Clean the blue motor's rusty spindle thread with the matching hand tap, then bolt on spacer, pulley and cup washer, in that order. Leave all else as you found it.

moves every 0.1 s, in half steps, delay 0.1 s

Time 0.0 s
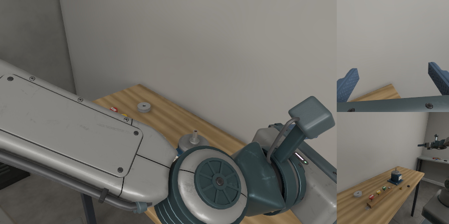C533 R563553305593512535535505406110e425523298

hold
B498500504
B493500513
B486500526
R497498500 B479499540
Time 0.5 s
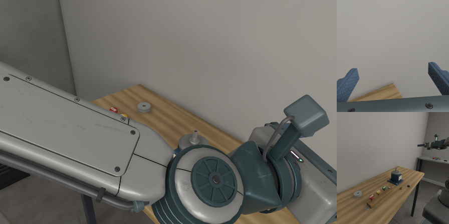C533 R561554307592513537537505407110e423523297

B473499552
B468498561
R498500499 B463498567
B460497573
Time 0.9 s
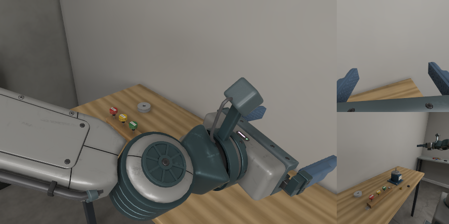C533 R545553319585513551551505414110e412523288

B458497576
R500500500 B458497577
B459497575
B461497573
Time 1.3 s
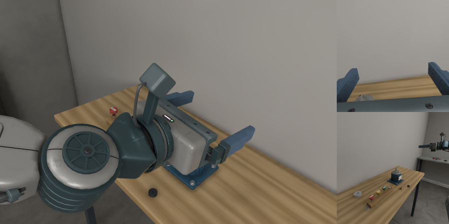C533 R520553331572512569569505428110e397523272

B464497567
B468498558
B473498547
B479499537
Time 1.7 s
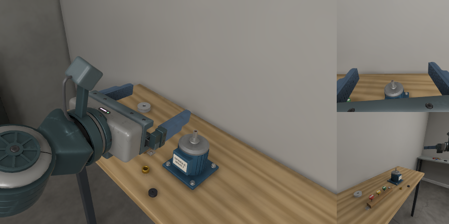C533 R496553337557512581582505442110e388523254

R502500501 B485499525
B493499512
R503500500
hold
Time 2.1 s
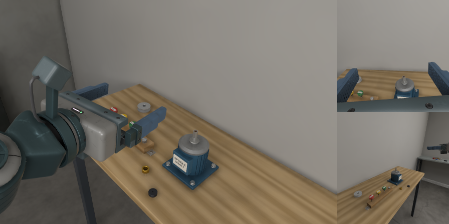C533 R488553338552512585585505448110e384523246

hold
hold
hold
R502504501497500498460 B500500500
R505530506481496488460
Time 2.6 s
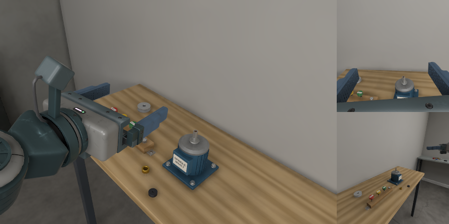C533 R489553338552512585585505448110e385523246

R513558512461490479460
R517580518444484468500
R517588518434478461500
R515588516433472460500
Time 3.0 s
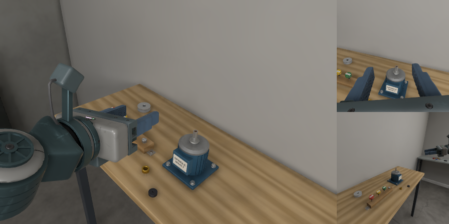C533 R491564340549527583587479455059e390521249

R516584515431466461500
R516582515433460463500
R515580514436456465500
R515582514438450469500
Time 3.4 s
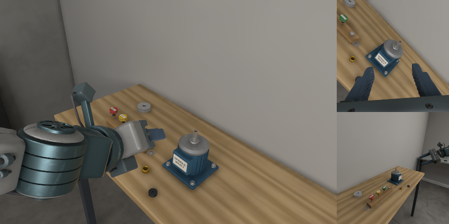C533 R494583343541554574581441498059e402519255

R514582515439446472500
R514586515442442474500
R514586515447442478500
R513578512459450485500
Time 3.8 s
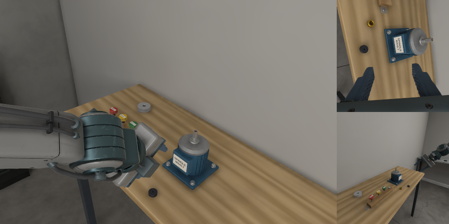C533 R497601346528576558557438554059e418519263

R511562508470460490500
R505534504484478495500
hold
hold
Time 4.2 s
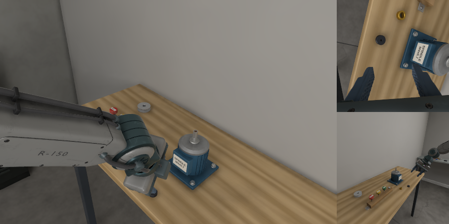C533 R499614348519587546532450581059e431521269

hold
R502500501500500500500 B501500501
B506500508
B515500521
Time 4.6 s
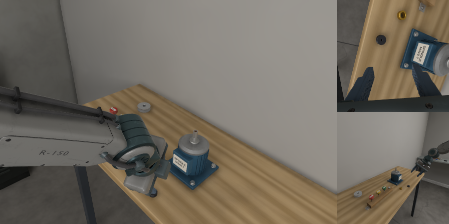C533 R499614348519587546532450581059e431521269

B527501538
R498502503 B537502553
B545503564
R498500503 B551504571
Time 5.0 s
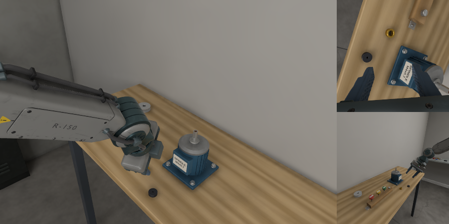C533 R493614366515587548524450583059e432521281

B554504575
B555504576
B554504573
B551504569
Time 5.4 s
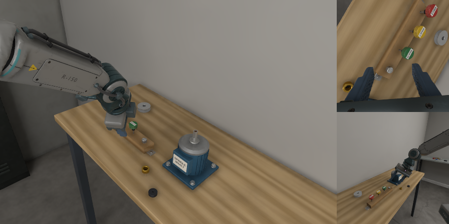C533 R470614403504587550506450587059e429521307

B544503560
B536503547
B526502533
B515501518
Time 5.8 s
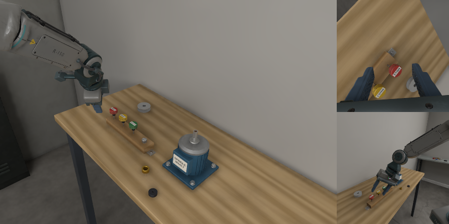C533 R445614431495587549490450586059e423521329

R502498497
R505498496
hold
hold
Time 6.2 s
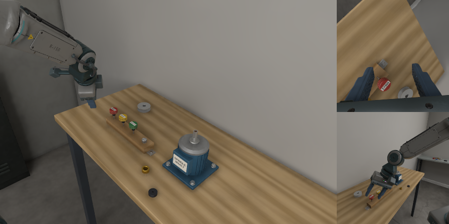C533 R441614436494587549487450586059e421521333

hold
hold
R522506497489488492485 B500500500
R544514491478474483500
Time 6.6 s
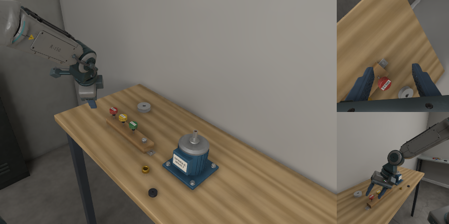C533 R441614435494587549486451586059e421521333

R561520488468462479500
R566520485461454479500
R569520484457450481500
R566520485458450483500
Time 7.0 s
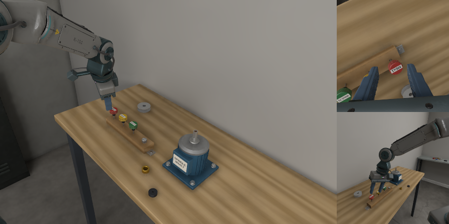C533 R455618432496597524454477586044e428525342

R558516486465458487500
R546512489476470492500
R528506493487484498500
hold
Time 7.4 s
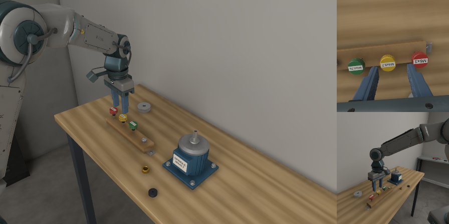C533 R466621430500600501431499572044e435531352

hold
hold
hold
R501526496
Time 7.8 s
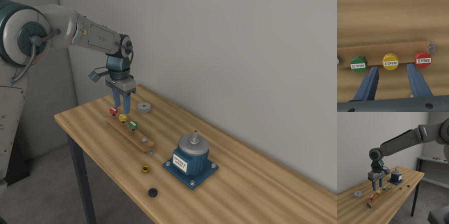C533 R466621430500600500431500572044e436531353

R500550493
R502550494
R501534498
R500518500
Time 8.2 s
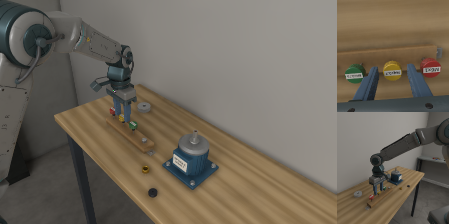C533 R467629428499600500431500572044e437533355

hold
hold
R500498500501500498460
R500500500501500498460
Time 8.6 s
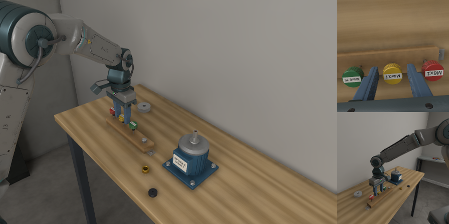C533 R467631429500600500431500572044e438533356

R500500500500500500469
hold
hold
hold
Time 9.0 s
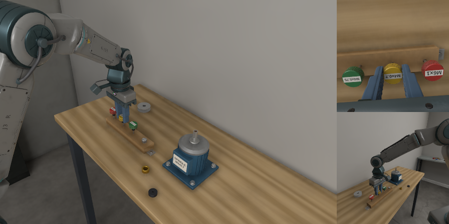C533 R467631429500600500431500572028e437533356

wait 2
R500478500
R501452498498496499500
R505422494498474499500
R514404488498450499500
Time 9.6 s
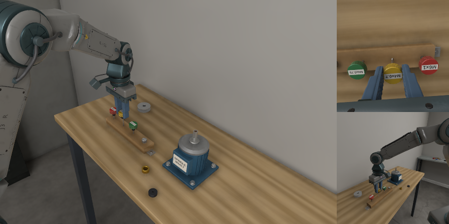C533 R467624428500600500428500569028e436532354

R534398475498422499500
R553404462498402499500
R569420451498392499500e522490457
R576438445500388497500e525494459
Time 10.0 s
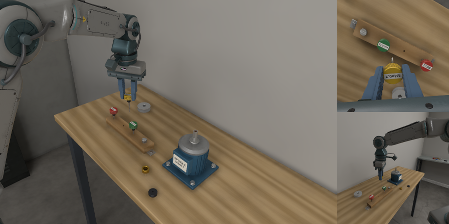C533 R475603422500600500401500516028e437529346

R580452442498386496500e526498465
R580460442497386498500
R581466441497388498500
R584472440498388499500
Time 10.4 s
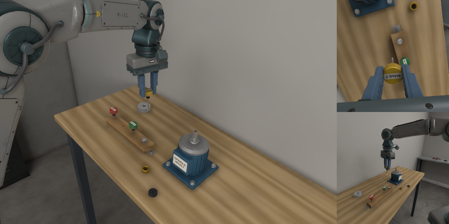C533 R492593410500600500422500437028e442528338

R585476439500386497500
R589478437498386496500
R593478432498388496500
R594484430497394498500
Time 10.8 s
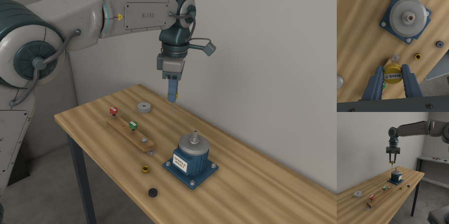C533 R510587397500600500494500400028e450530333

R580502442498414499500
R558516459498438499500
R528512479498466499500
hold
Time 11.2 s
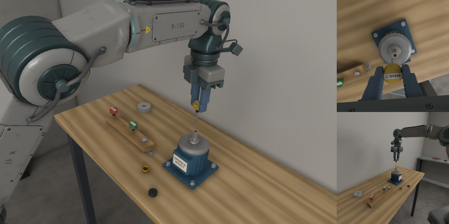C533 R526588386500600500549500413028e459534328

R500500500
hold
R500504500
R496516499
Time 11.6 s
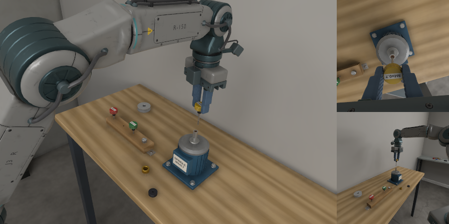C533 R526588386500600500550500414028e460534328

R491526498
R494524498
R498516499500508500500
R500510500502548501500e498498499
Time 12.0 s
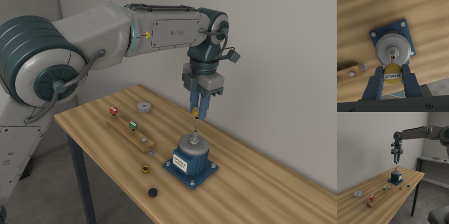C533 R525593385500600500550500413028e459533327

R499506502502592501500e494496505
R500506500502614501500
R500506500502620501500
R500506500502620501500
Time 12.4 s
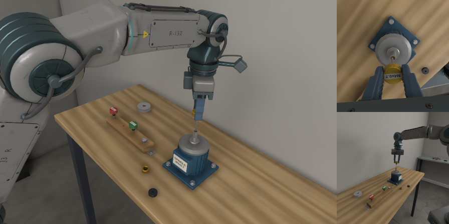C533 R525594385500600500485500401028e458533329

R500506500503620502500
R500506500502620504500
R500506500500620503500
R499506502500618503500
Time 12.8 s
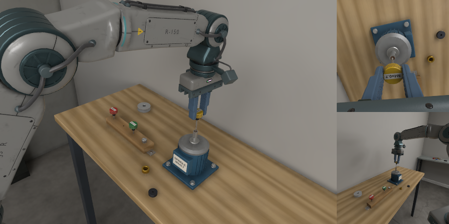C533 R525594385500600501414500449028e455532332

R499506502502618501500
R499506502502620501500
R499506502502620504500e497502510
R497504500502620504500
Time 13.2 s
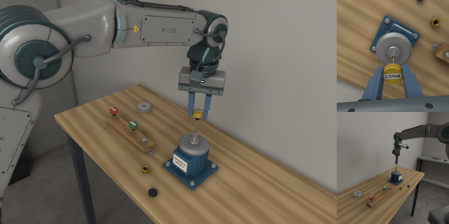C533 R525594385501600500406501534028e452531336

R498504499503620502500
R498504499503620502500
R498504499503618502500
R497504498503618502500
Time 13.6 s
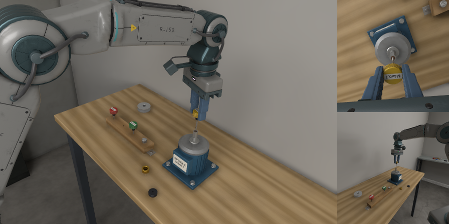C533 R525594385501600500467500594028e451531338

R497504498503620502500
R497504498503620502500
R496504499503620502500
R496504499503620502500e494502508
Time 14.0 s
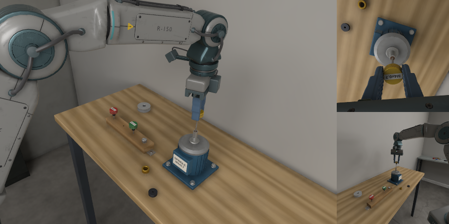C533 R525594386501600500551500586028e449531342

R496504499503620502500
R496504499504620501500
R497504498504620501500
R497504498503620502500
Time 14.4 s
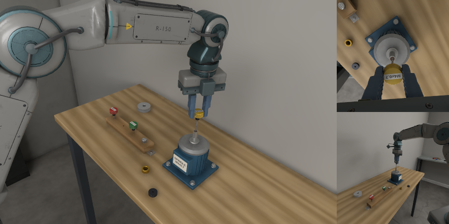C533 R525594386500600500599500514028e447532344

R497504498502620501500
R497498498502620501500
R497492498502610501500
R495490496502570501500
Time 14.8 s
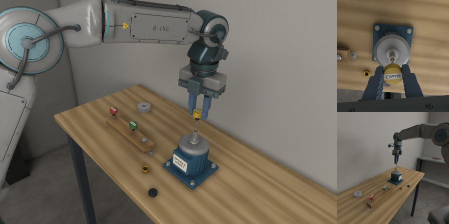C533 R525594386501600500574500433028e445533348

hold
hold
hold
R495490496500500500510
hold
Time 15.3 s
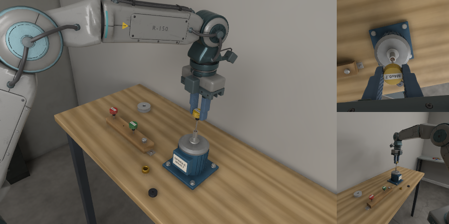C533 R525594386500600500559500419028e444533350

hold
hold
R500504503499474502500
R500506503499426502500
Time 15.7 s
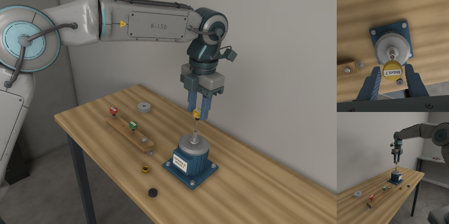C533 R525593385500600500559500419038e444533349

R502508501498394499500e513496480
R502504501498382499500
R498500499498380499500
R499500502497380500500
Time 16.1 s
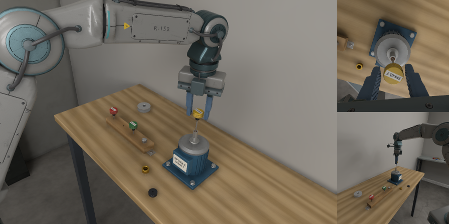C533 R525594386500600500597500474038e446532346

R500500500497382500500
R500500500498382499500
R498498499498380499500
R498498499498380499500
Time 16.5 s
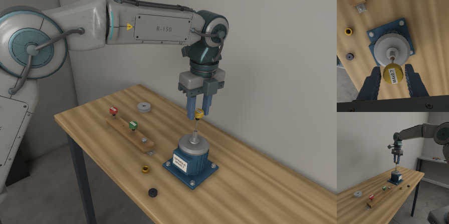C533 R525594386500600500582500558038e448532343

R500500500497382500500
R500502500497382500500
R500502500498380499500
R500500500498380499500e513498480
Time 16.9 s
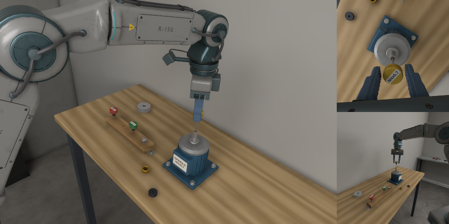C533 R525594386500600500507500600038e450532341

R500498500498380499500
R501500498498382499500
R500500500498382499500
R500500500497380498500
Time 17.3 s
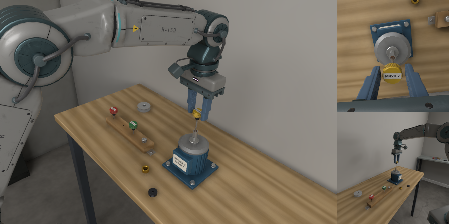C533 R525594385500600500427500569038e452531337

R500500500497380498500
R498500499498380499500
R498500499498382499500
R500500500498382499500
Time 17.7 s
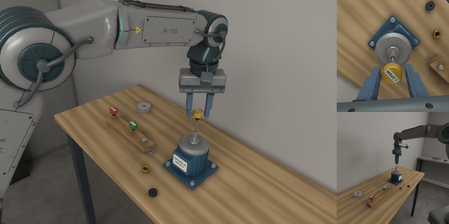C533 R525594385500600500401500487038e454531334

R499500502498380499500
R500500500498380499500e514506481
R501500498497382498500
R501500498497382498500
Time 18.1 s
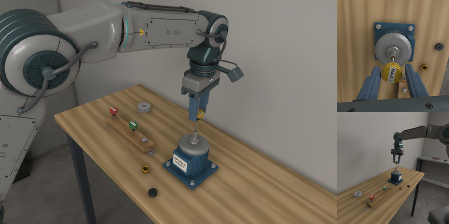C533 R525594385500600500447500415038e456532331

R499500502498380499500
R500500500498380499500
R501498498500408497462
R500498500500454500500
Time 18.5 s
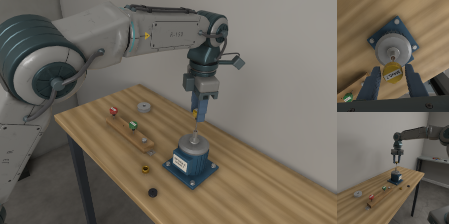C533 R525594385500600500532500405038e459533328

hold
hold
hold
hold
R500500500502550501500
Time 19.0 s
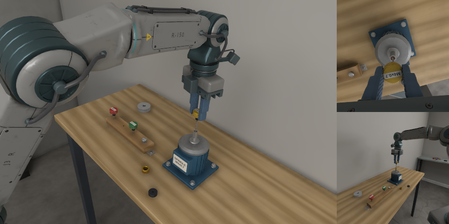C533 R525594385500600500551500414028e459534327

R500500500502598501500
R500500500502618501500
R500500500503620502500e491496508
R500500500504620501500
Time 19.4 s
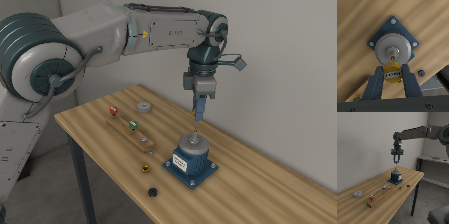C533 R525594385500600499496499400028e457533330

R498500499504620501500
R498500499504620501500
R498500499504620501500
R500500497502620501500
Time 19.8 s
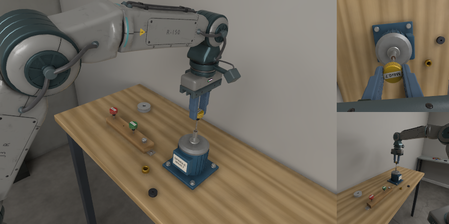C533 R525594386500600500420500440028e455532332

R498500496502620501500
R497500498502620501500
R497500498503620502500
R497500498503618502500
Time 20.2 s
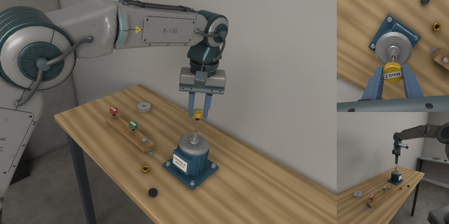C533 R525594386501600500403500524028e453532336

R497500498503618502500e494500508
R497500498502620504500
R496500499503620502500
R496500499503620502500
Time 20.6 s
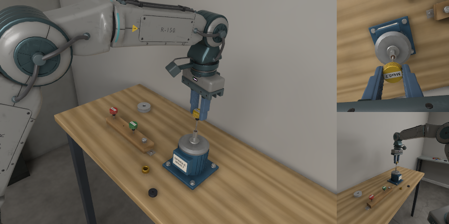C533 R525594386501600500456501590028e451532338

R496500499503620502500
R494500501503620502500
R494500501504620501500
R496500502504620501500
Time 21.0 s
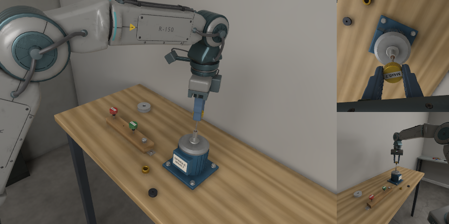C533 R525594385500600499542501591028e449532342

R496500502504620501500e494498505
R496500502506618499500
R496500502506618499500
R498500503503620500500
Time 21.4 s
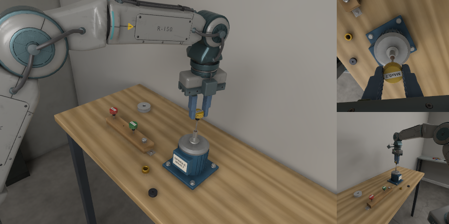C533 R525594385500600499597501525028e448532344

R498500503503620500500
R498500503503620500500
R498500503503612500500
R499500502503570500500
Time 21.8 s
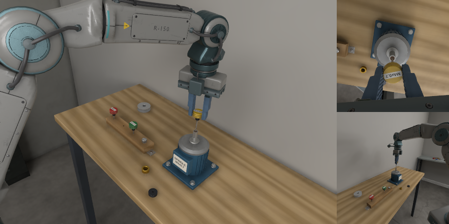C533 R525594385500600500581500441028e446532348

R499500502503518500510
R499500502500456500500
R500500500500408500500
R500500500498384499500
